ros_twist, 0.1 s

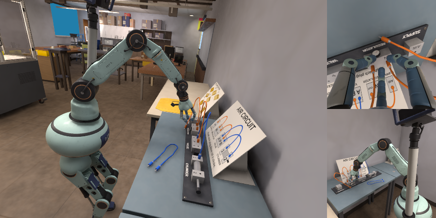R 598 94 99, 36 6 -93, 78 53 33, 30, tips 0 -23 147, 20 11 147, -20 12 147. Base. Camera 351 -835 572, 7 91 -41, 99 -3 10

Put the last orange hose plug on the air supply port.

twist: {linear: {x: -0.072, y: 0.134, z: -0.051}, angular: {x: -0.56, y: 0.29, z: -0.19}}
gripper: {position: 0.030}
thumb: {thumb_x: 0.000, thumb_y: 0.000, thumb_z: 0.000}
index: {index_x: 0.000, index_y: 0.000, index_z: 0.000}
middle: {middle_x: 0.000, middle_y: 0.000, middle_z: 0.000}
cmd_vel: {linear: {x: 0.000, y: 0.000}, angular: {z: 0.00}}
